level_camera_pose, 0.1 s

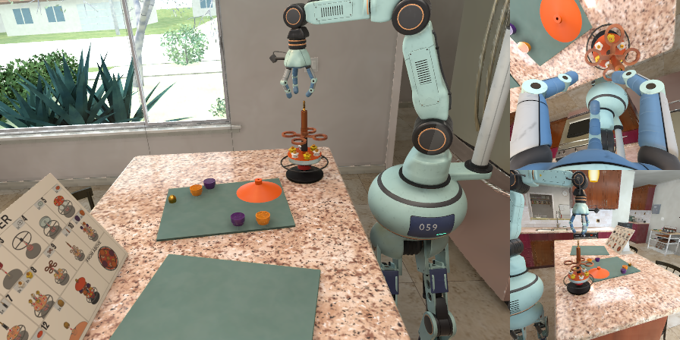R 132 320 1321, 0 100 1, 83 0 56, 57, tips 0 -37 146, 32 18 147, -32 18 147. Base. Camera 1590, -3 42 91, 100 6 0
R533580580500600501583500556057t500500500i500500500m500500500 B500500500

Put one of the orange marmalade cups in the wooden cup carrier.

R528588571500600501577500563058t500500501m499500500
